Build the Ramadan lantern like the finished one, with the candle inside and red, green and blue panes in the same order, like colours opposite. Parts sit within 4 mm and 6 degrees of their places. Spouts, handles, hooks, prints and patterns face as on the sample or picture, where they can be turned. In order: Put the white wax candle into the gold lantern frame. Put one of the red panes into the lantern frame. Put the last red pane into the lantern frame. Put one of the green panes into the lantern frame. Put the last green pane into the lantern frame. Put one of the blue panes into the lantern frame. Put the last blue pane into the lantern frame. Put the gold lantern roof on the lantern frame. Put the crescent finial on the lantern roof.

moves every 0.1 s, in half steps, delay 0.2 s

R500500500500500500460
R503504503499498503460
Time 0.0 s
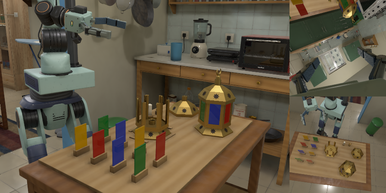C515 R477512500595517474529482594138e396440580

R507510508498496505460
R515522518493490509460
R523536528488484515460
R528544536486480520460
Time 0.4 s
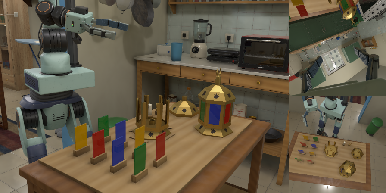C515 R479514502595520477526486596107e396440579

R530548540484476521460
R527550543482474521463
R523550540482474521500
R522550543480472520500
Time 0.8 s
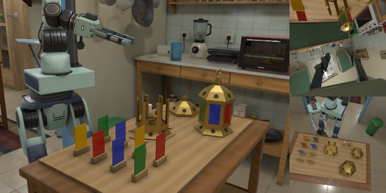C515 R485525510594533490511500599049e399440575

R520548542480474520500
R517546541479474518500
R515544539481472518500
R512544538480472516500
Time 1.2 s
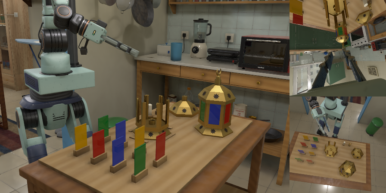C515 R489534518589545501492514599041e401440573

R509544537480472516500
R507542536480472514500
R506542534478470515500
R505540532478472515500
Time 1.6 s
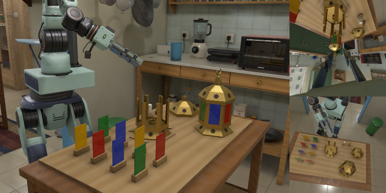C515 R492545528581557513466528590041e404440569

R505536532479472512500
R503536531479470512500
R502536527479470512500
R502534527480470510500
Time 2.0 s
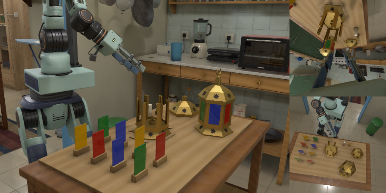C515 R493554535571568519445537575041e407441567

R501534525479470508500
R500534523477470508500
R500532523477470508500
R500530523479470508500
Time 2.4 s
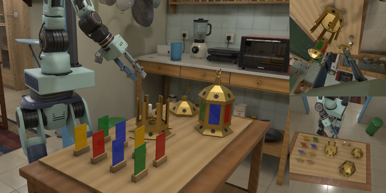C515 R494561540561576522427543553041e411441564

R501528521481470507500
R501526519479468508500
R502526516479468506500
R502526516481468505500
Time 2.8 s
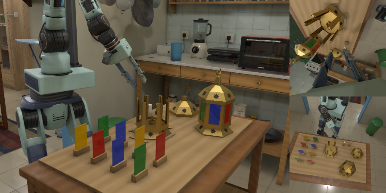C515 R494568545551583523415545527041e414442563

R502524516481468505500
R504522516480470503500
R504522516480468503500
R505522513480468503500
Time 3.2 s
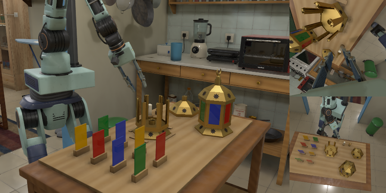C515 R495572548543588522410544503041e417443562

R505520513480468503500
R505518513480468503500
R507518512482468502500
R509518512482468502500
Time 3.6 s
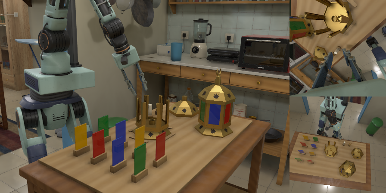C515 R496577551535592517413539470041e422444562

R509516514481466501500
R511514513481466501500
R511514513483468500500
R511516513483468500500
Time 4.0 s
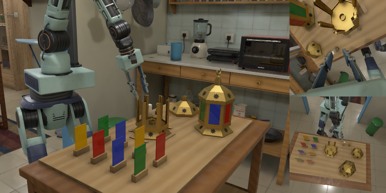C515 R498581554531594512423532444041e426445563

R512514515481466501500
R514512516481466501500
R516510515483468500500
R516510515482466498500
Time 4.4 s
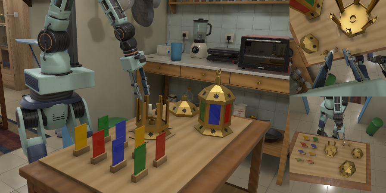C515 R501584557528596506440522423041e431447565

R517510517482466498500
R518510519484466497500
R518508519484466497500
R517508517485470499500
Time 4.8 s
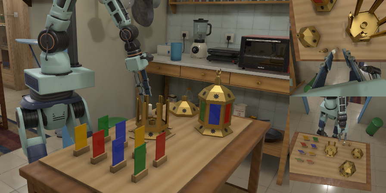C515 R505586561528596501463512408041e435448568

R518506519485470499500
R514504516489476498500
R508502510493484498500
R504502505496492500500
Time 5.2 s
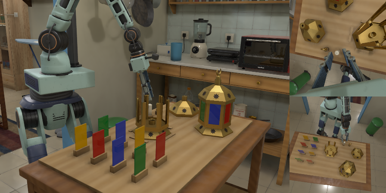C515 R508588565529596497482502402041e438449572

hold
hold
hold
hold
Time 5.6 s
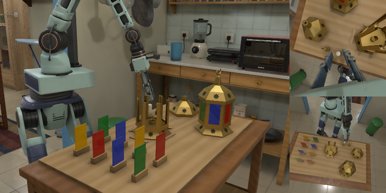C515 R509588566530595496487500401041e439449574

hold
R501510502
R501524502
R501540502502502499500
R498550501
R498544501
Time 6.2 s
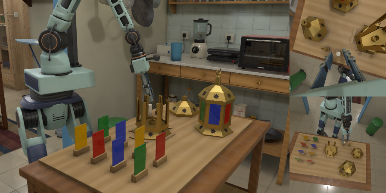C515 R509591566530595496487500401041e443451574

R500526500
R500512500
hold
hold
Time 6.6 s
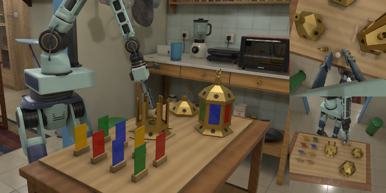C515 R509599566530595496486500401041e449455573

R500498500500500500460
hold
hold
hold
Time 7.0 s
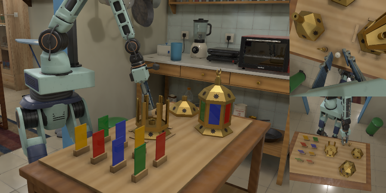C515 R509600566530595496486500401033e449455573

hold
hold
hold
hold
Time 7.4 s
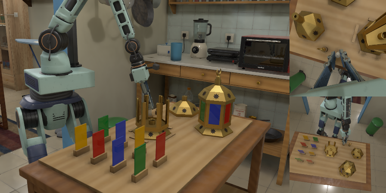C515 R509600566530595496486500401018e449455573

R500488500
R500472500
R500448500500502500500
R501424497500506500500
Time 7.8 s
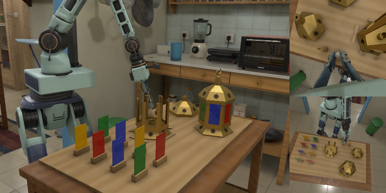C515 R509598566530595496486500401018e448454573

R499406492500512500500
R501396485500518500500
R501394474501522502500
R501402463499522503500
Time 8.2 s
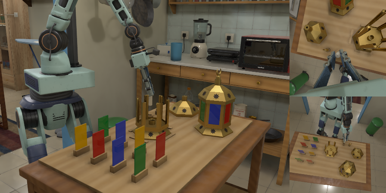C515 R509577564530595494478501403019e430445576

R503414444498522501500
R502428425500522500500
R502456408500522500500
R502482395500522500500
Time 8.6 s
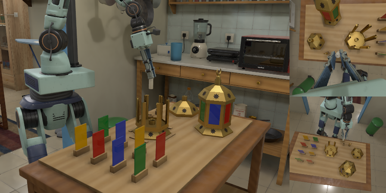C515 R509558553528595490462501408018e419442576

R500510391500524500500
R501532399500522500500
R502558418498520501500
R501580438498520501500
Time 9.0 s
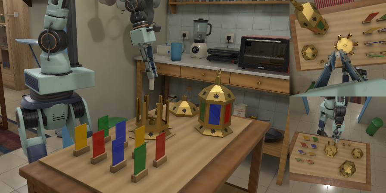C515 R509557533526596486448502414018e422443572

R501586468497514499500
R498582488
R497560499
R499534503
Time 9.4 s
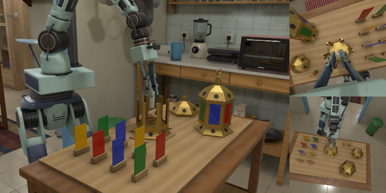C515 R509576521524596482438501421018e438449566

R499516503
R501506502
hold
hold
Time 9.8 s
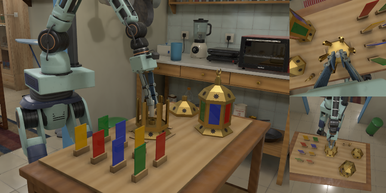C515 R509581521524595482439501421018e440451565

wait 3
R503510501
R505520502
R504524500
R503522501
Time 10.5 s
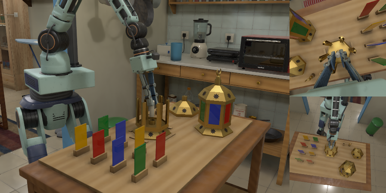C515 R509583522524596482439501421018e442452564

R498524501
R500526500
R501526502501500502500
R501524502
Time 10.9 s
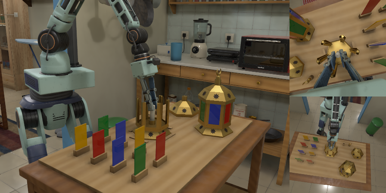C515 R510587522524595482439501421018e445454564

hold
hold
R500506500
R500500500
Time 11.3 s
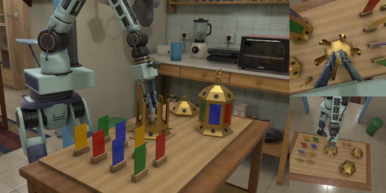C515 R510589522524595482438500421018e447455563

hold
hold
R501498502500500500510
hold
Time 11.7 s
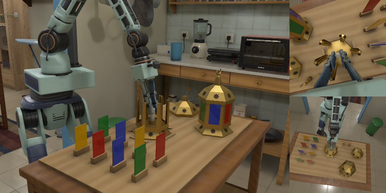C515 R510589522523596482438500421018e446455563

R500500500
hold
hold
hold
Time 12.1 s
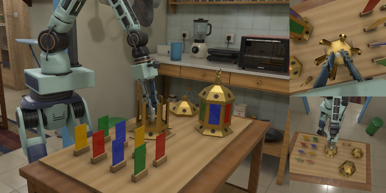C515 R510589522523596482438500421028e446455563

R500488500
R500472500
R500450500
R499434498
R501434487500506500500
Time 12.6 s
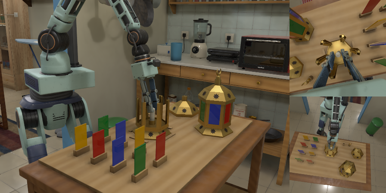C515 R510585522523596482439500421028e443452565

R502446471498514501500
R504468458496524500500
R505480451494532500500
R505486449492536501500
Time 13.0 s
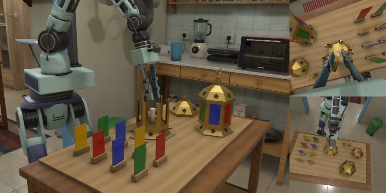C515 R510573519523595481435500424028e438449567

R505490449491536499500e533516520
R503494450493536498500e535518519
R503496450493536498500
R504498447491536499500
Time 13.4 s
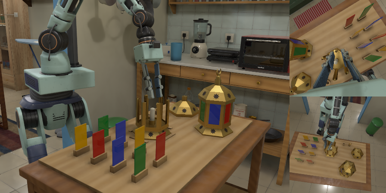C515 R511569507516594470416497446028e445453571

R504498447491536499500
R505498449493536498500
R503498450493536498500
R502500448491536499500
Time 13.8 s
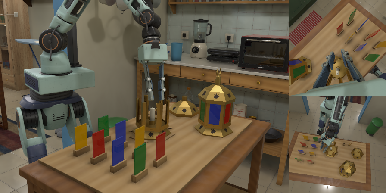C515 R512569495507592462404496471028e453458572

R505502449491536499500
R505504449493536498500
R503504450493536498500
R501506451494536500500
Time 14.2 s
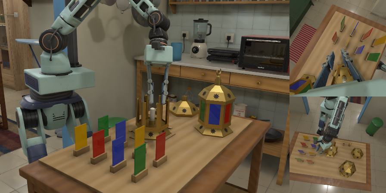C515 R512569484496590457400496499028e463467571

R503508450494536500500
R503510450491536499500
R502512452491534499500
R502518454493536498500
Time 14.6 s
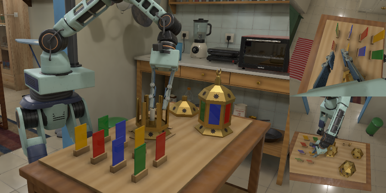C515 R513570473484588456404496527028e472479566

R502524454493536498500
R504534458493532498500
R503538467493526498500
R501536478496518500500
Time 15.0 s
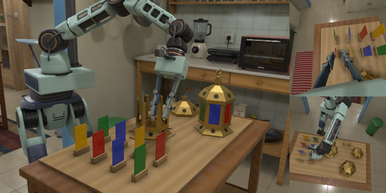C515 R514575463473586457415499552028e478494556

R499528492497508499500
R499514498
hold
hold
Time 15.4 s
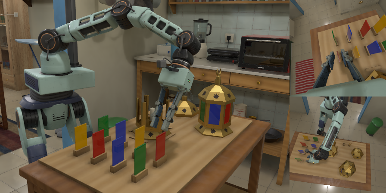C515 R514582459468585458421501562028e480500552

hold
hold
R503508501
R504518500
R506528500500498500500
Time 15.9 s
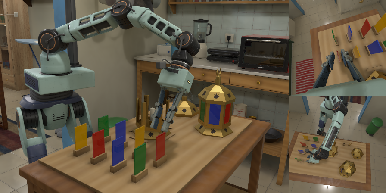C515 R514582460469585458421501561028e480501552

R504534500
R503530501
R501520502
R500510500
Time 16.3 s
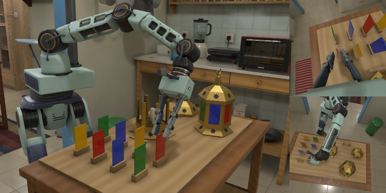C515 R515589460469585458420501561028e481504552

hold
hold
R500500500500500500472
hold
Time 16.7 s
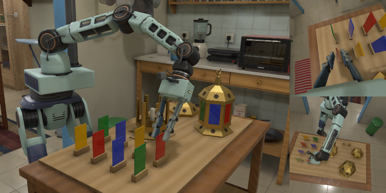C515 R515590460469585458420501561028e481505552

hold
hold
hold
hold
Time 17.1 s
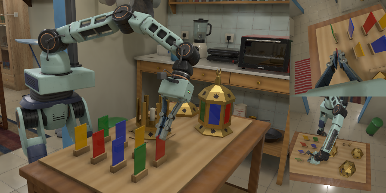C515 R515590460469585458420501561003e481505552

hold
hold
R500488500
R500474500
R501452502
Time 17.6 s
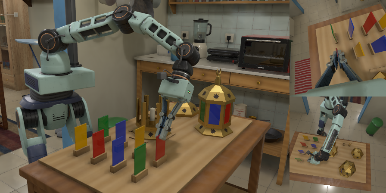C515 R515590460469585458420501561003e481504552

R501434504
R502414512
R503406525
R503408544
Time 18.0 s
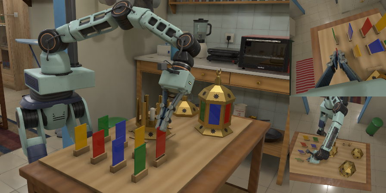C515 R515580460469585458420501560003e480500553

R506416562
R508430578
R509446586
R511462592501502502500
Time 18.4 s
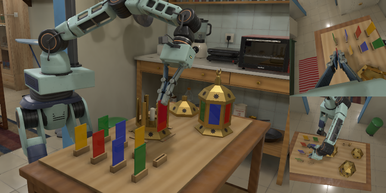C515 R516559471470585458420502560003e476485564

R511472598
R511480600
R510486603e488484566
R509492595
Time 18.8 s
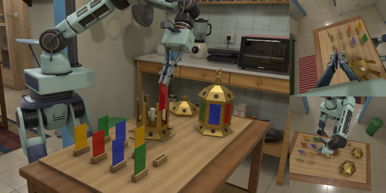C515 R518551492469585458420501561003e472478578

R508498580
R506500556
R504500533
R501500515
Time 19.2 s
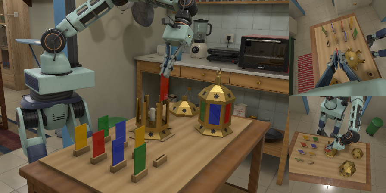C515 R520550511469585458421501561003e470476588

R500502504
hold
R500500500
hold
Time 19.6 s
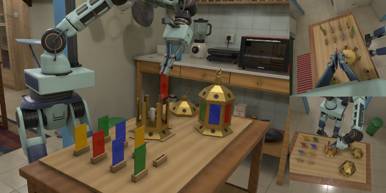C515 R521550514469585458421501561003e470476589

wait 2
R503508501498500501500
R503518503
R504522505
R501520502
